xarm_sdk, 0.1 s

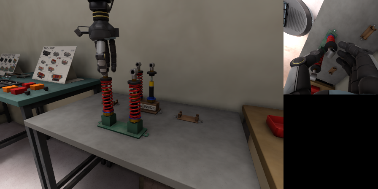R 655 125 268, 0 -1 -100, 91 42 0, 43, tips 0 -34 176, 30 32 178, 0 32 178, -30 31 178. Camera 141 -244 343, 89 35 -30, 37 -93 0
arm.set_servo_cartesian([654.9, 125.3, 267.7, -179.8, 0.4, 114.5])
arm.set_gripper_position(238)
arm.move_thumb(0.0, -34.1, 175.6)
arm.move_index(30.3, 31.7, 177.8)
arm.move_middle(0.0, 31.9, 178.4)
arm.move_ring(-30.3, 31.1, 177.9)

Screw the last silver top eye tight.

arm.set_servo_cartesian([654.7, 125.5, 267.6, -179.8, 0.4, 138.0])
arm.set_gripper_position(237)
arm.move_thumb(0.0, -34.2, 175.6)
arm.move_index(30.3, 31.4, 177.7)
arm.move_middle(0.0, 31.5, 178.3)
arm.move_ring(-30.3, 30.6, 177.4)
